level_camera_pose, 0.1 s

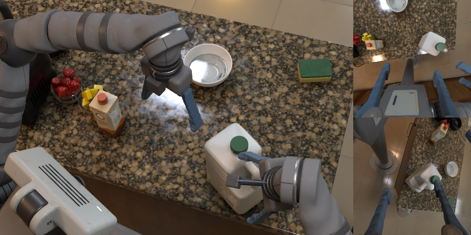R 78 1126 479, -29 89 35, -9 -38 92, 124. L -87 1038 635, -1 100 0, 78 0 -62, 124. Camera 2355, -6 86 51, 100 7 0
R520781370471589535491462592124 L478759409499600500578500438124

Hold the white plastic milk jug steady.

R533791368459575552537461584084 L494769407500600500580500439084
